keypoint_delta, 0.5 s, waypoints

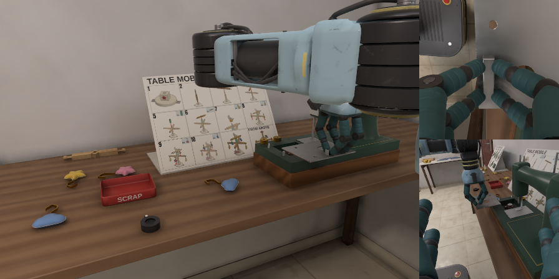R 631 105 782, -99 7 -14, -14 9 99, 112, tips 19 -66 131, 19 66 131, -19 66 131, -19 -66 131. L 291 246 668, 0 100 1, -40 -1 92, 5, tips 19 10 130, 19 -11 131, -19 -11 130, -19 10 130. Camera 370, -1 31 95, 100 2 0

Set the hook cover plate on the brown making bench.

R499500500501501499501501499 L515570471502500494498500502t500471480i500544462m500543463r500458464
